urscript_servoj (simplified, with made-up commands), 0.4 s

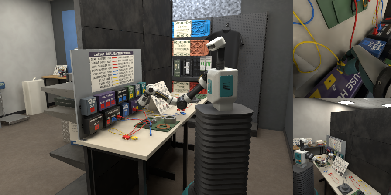R joints 39 17 84 15 -88 -84, 606 -401 922, 35 -62 -70, 42 77 -47, 3, tips 15 34 124, 16 59 126, 6 45 63, -10 43 56, -22 42 51. Torso joints 335. Base. Camera 627 1579 1453, -4 -98 -21, -100 5 -2
servoj([0.6740, 0.3009, 1.4735, 0.2646, -1.5385, -1.4693])
rq_move(247)
set_thumb([0.015, 0.034, 0.124])
set_index([0.016, 0.059, 0.126])
set_middle([0.006, 0.045, 0.063])
set_ring([-0.010, 0.043, 0.056])
set_little([-0.022, 0.042, 0.051])
set_torso([0.335])
set_base([0.000, 0.000, 0.0000])

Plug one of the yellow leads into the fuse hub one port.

servoj([0.6888, 0.3010, 1.4461, 0.2644, -1.5263, -1.4779])
rq_move(255)
set_thumb([0.017, 0.061, 0.113])
set_index([0.021, 0.031, 0.114])
set_ring([-0.011, 0.043, 0.055])
set_little([-0.021, 0.041, 0.051])
